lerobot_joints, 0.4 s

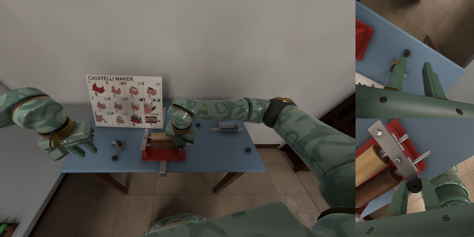R joints 76 28 -85 112 -147 113 77, 400 -78 126, 1 0 -100, -52 -86 0, 24. L joints 122 57 -125 124 -110 84 -134, 395 260 198, 0 -1 -100, -14 99 -1, 29. Torso joints 333. Base. Camera 145 -14 588, 66 -13 -74, -19 -98 0
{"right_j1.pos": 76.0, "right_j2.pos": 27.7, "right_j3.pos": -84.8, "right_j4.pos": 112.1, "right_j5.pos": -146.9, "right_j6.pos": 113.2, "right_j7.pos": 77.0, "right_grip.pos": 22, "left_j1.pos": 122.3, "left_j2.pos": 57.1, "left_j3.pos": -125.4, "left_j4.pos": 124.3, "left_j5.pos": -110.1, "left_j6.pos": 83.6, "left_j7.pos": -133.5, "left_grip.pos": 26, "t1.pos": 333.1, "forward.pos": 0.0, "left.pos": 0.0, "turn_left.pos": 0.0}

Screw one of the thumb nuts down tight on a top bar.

{"right_j1.pos": 74.5, "right_j2.pos": 27.9, "right_j3.pos": -83.5, "right_j4.pos": 112.1, "right_j5.pos": -148.4, "right_j6.pos": 114.3, "right_j7.pos": 128.5, "right_grip.pos": 0, "left_j1.pos": 122.1, "left_j2.pos": 56.9, "left_j3.pos": -125.5, "left_j4.pos": 124.3, "left_j5.pos": -110.2, "left_j6.pos": 83.5, "left_j7.pos": -133.4, "left_grip.pos": 26, "t1.pos": 333.9, "forward.pos": 0.1, "left.pos": 0.0, "turn_left.pos": 0.0}
